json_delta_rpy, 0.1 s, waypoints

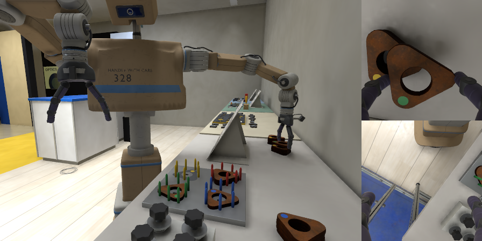R 375 -163 267, 0 0 -100, 0 100 0, 126, tips 0 -74 146, 0 74 147. L 121 706 67, 0 0 -100, 97 -23 0, 87, tips 0 53 147, 0 -51 147. Base. Camera 984 -7 352, -96 21 -17, 21 98 0

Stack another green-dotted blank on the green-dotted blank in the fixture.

{"right": {"position": {"x": 0.5, "y": -0.1, "z": -0.1}, "rotation": {"roll": 0.1, "pitch": 0.0, "yaw": 0.0}, "index": {"index_x": 0.0, "index_y": -0.1, "index_z": 0.0}}, "left": {"position": {"x": 85.0, "y": -64.1, "z": 12.7}, "rotation": {"roll": 0.1, "pitch": 0.1, "yaw": 19.9}, "grip": 0.58, "thumb": {"thumb_x": 0.0, "thumb_y": -19.6, "thumb_z": -0.9}, "index": {"index_x": 0.0, "index_y": 29.4, "index_z": -3.1}}, "base": {"forward": 0.0, "left": 0.2, "turn_left": 0.0}}
